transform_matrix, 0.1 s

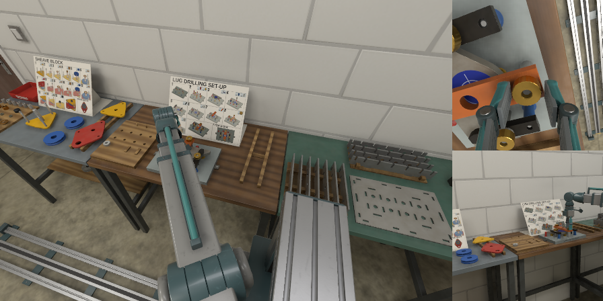R 372 -428 99, 1 0 -100, 26 97 1, 38. Base. Camera -21 93 786, 20 -67 -72, -96 -29 0
matrix: -0.965 0.262 0.006 0.372 0.262 0.965 0.005 -0.428 -0.004 0.006 -1.000 0.099; gripper: 0.038
base: 0.000 0.000 0.000

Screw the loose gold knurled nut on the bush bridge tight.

matrix: -0.965 -0.264 0.002 0.372 -0.264 0.965 0.006 -0.429 -0.004 0.006 -1.000 0.099; gripper: 0.046
